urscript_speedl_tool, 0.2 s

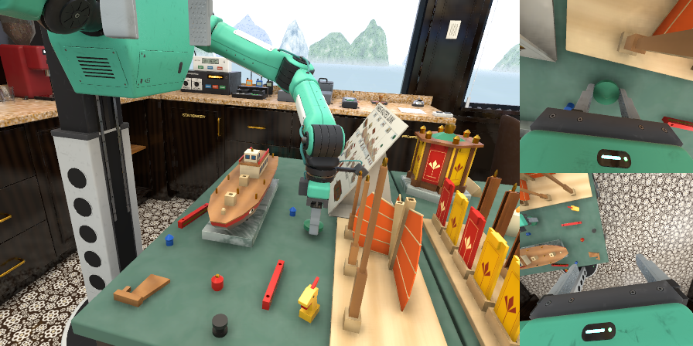R -77 -19 275, 0 100 0, -25 0 -97, 110. L 150 374 632, 1 100 0, -21 0 -98, 46. Base. Camera 1200, 2 36 93, 100 -4 0

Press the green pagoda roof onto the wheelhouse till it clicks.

speedl(in_tool([0.000, 0.000, 0.000, 0.00, 0.00, 0.00]), a=5) # right
rq_move(0) # right
speedl(in_tool([-0.042, -0.026, -0.180, 0.00, 0.00, 0.00]), a=5) # left
rq_move(170) # left
set_base([0.000, 0.000, 0.00])
